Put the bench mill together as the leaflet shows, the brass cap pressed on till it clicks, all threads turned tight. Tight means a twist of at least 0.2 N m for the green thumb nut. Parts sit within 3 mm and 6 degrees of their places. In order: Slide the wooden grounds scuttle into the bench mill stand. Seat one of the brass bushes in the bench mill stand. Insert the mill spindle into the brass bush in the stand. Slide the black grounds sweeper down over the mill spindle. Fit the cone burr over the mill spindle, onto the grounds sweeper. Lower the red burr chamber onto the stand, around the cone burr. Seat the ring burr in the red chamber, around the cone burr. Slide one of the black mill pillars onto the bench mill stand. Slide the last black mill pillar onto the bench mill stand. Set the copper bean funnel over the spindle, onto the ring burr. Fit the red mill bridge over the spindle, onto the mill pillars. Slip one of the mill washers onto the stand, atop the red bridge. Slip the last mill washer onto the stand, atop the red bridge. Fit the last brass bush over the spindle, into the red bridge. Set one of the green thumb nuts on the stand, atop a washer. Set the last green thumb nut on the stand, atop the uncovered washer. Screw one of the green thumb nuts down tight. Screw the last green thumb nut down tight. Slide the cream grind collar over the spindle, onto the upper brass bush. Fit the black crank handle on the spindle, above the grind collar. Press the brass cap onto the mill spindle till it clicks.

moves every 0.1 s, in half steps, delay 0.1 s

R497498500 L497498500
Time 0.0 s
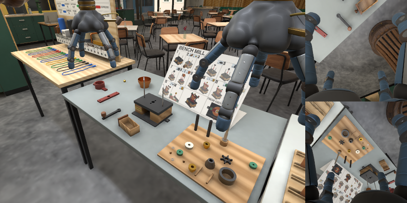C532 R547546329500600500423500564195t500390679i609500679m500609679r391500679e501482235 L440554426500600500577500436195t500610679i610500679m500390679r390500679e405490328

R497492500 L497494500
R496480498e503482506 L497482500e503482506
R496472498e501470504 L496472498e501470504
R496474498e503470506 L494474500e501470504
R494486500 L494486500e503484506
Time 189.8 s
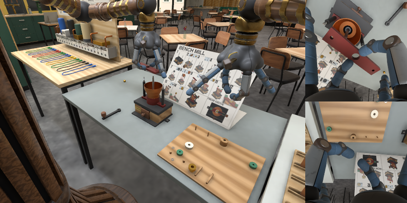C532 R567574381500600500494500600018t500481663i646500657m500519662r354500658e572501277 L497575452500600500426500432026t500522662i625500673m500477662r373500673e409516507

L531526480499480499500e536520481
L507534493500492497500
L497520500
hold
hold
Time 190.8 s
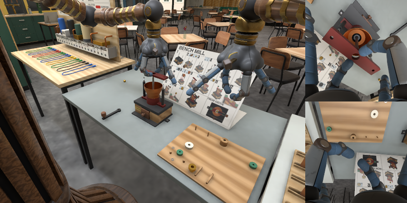C532 R567574381500600501494499600018t500481663i646500657m500519662r354500658e572501277 L500584448500600500433500426026t500522662i625500673m500477662r373500673e411522504

L496536498
L497522500
L497510500
hold
hold
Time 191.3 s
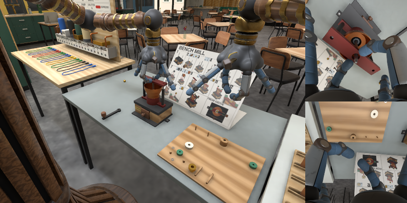C532 R567574381500600501494499600018t500481663i646500657m500519662r354500658e572501277 L500590448500600500433500426026t500522662i625500673m500477662r373500673e410525502

hold
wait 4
L497502500501500504500
L500508500500500508500
L500512500498500507500
L499512499498500504500
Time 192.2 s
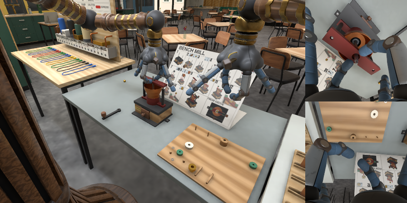C532 R567574381500600501494499600018t500481663i646500657m500519662r354500658e572501277 L500592448496600500433497426026t500522662i625500673m500477662r373500673e413526502

L499512499e509498498
L499512499
L497512500502500493500
L494514500502500490500
L494510500500498492500
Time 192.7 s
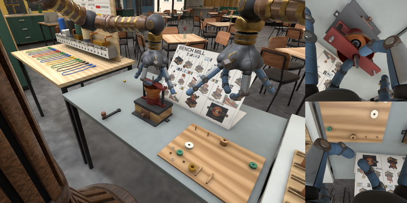C532 R567574381500600501494499600018t500481663i646500657m500519662r354500658e572501277 L500595448499600500433499426026t500522662i625500673m500477662r373500673e411526502

hold
L497508500500500500500
hold
hold
L497504500499500499500
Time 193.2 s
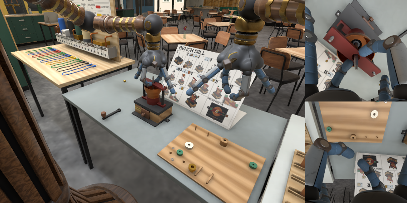C532 R567574381500600501494499600018t500481663i646500657m500519662r354500658e572501277 L500595448500600500433500426026t500522661i625500673m500476661r373500673e410527502

L496500501496500496500
L494496500496500496500
L494494500496500496500
L497492500
L497492500499500496500
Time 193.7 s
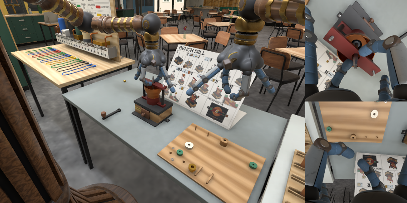C532 R567574381500600500494500600018t500481663i646500657m500519662r354500658e572501277 L499594448503600497433500426026t500522662i625500673m500477662r373500673e407528502

hold
hold
L497500500
hold
L496500498
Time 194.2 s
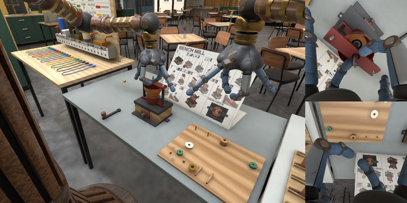C532 R567574381500600501494499600018t500481663i646500657m500519662r354500658e572501277 L499594448504600497433501426026t500522662i625500673m500477662r373500673e406528502

L496500498
L496500498
L496500498
hold
L497500500
hold
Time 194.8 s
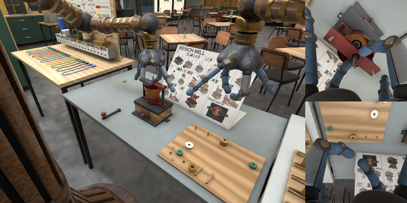C532 R567574381500600501494499600018t500481663i646500657m500519662r354500658e572501277 L499594448504600497433501426026t500522662i626500673m500476662r373500673e405528502

L497500500
L497502500
L497504500
L497504500
L497504500
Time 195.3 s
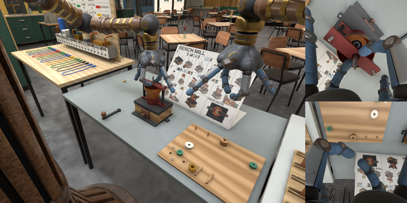C532 R567574381500600501494499600018t500481663i646500657m500519662r354500658e572501277 L499595448504600497433501426026t500522662i626500673m500477662r373500673e405529502

L497502500
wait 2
L497502500t500494496i502500499m500510494
Lt500500501i501500500m500501500r499500500
Lt500501500m500499500
Lt500502500i499500500m500498500
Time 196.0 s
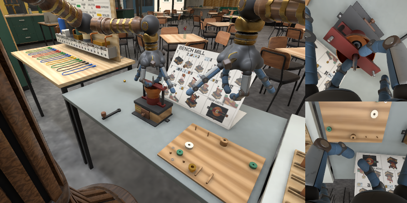C532 R567574381500600501494499600018t500481663i646500657m500519662r354500658e572501277 L499596448504600497433501426026t500522662i626500673m500476662r373500673e405529502

Lt500503500m500498500r500500501
Lt500504500i502500499m500497500
Lt500508500i507500495m500494500r492500495
Lt500506500i515500490m500495500r487500491
Lt500504501i519500487m500497501r486500490
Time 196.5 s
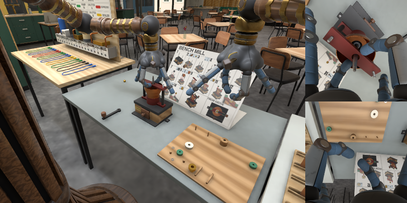C532 R567574381500600501494499600018t500481663i646500657m500519662r354500658e572501277 L499596448504600497433501426039t500529662i624500674m500471662r374500673e405529502

Lr486500489
Li510500492r490500491
Li505500496r492500493
Li505500496
Li505500496
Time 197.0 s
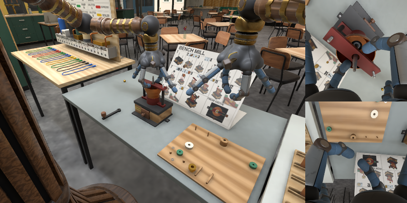C532 R567574381500600501494499600018t500481663i646500657m500519662r354500658e572501277 L499596448504600497433501426043t500531663i638500664m500469663r356500659e405529502

Li505500496r499500499
R489508499500494500500 L497488500i504500496
R476524500500482500500 L497466500e509482508
R463542501500470500500 L496440501i504500496e512470513
R450558502500462500500 L493420504i503500497e512460516
